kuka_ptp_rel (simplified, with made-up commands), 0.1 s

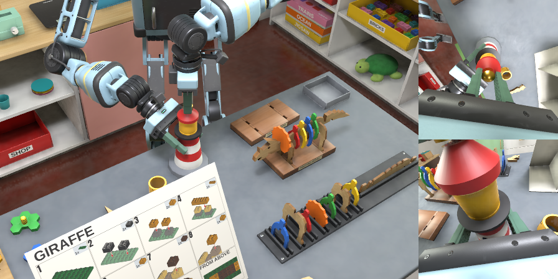R joints 54 26 -46 101 -135 38 -7, 565 -19 96, 56 71 -43, 78 -62 0, 63. L joints 129 1 -107 66 -71 80 147, 560 -26 223, 0 -1 -100, 100 -7 0, 25. Torso joints 415. Base. Camera 1559 -94 1064, -72 9 -69, 11 99 2

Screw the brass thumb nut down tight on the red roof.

R: GRIP(55.0)
L: PTP_REL {A1 -0.10, A2 0.00, A3 0.15, A4 -0.06, A5 -0.13, A6 0.11, A7 -1.49}
L: GRIP(0.4)
